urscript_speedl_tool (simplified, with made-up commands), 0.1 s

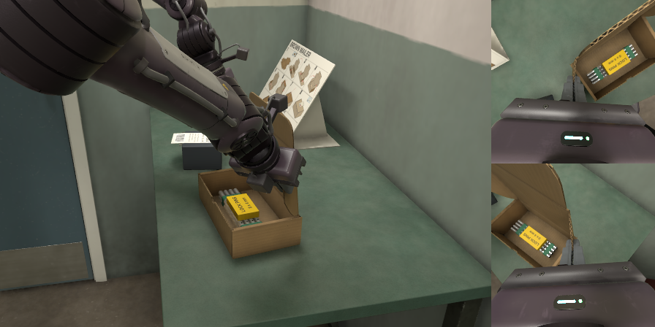R 74 380 705, 39 73 56, 86 -7 -51, 2. L -23 364 972, 40 91 -7, -33 7 -94, 2. Base. Camera 532, 0 43 90, 100 -1 0

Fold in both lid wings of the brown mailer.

right: speedl(in_tool([-0.004, -0.036, -0.001, -0.47, 0.06, 0.50]), a=5)
right: rq_move(255)
left: speedl(in_tool([-0.006, 0.035, 0.000, 0.26, 0.11, -0.62]), a=5)
left: rq_move(254)
set_base([0.000, 0.000, 0.00])
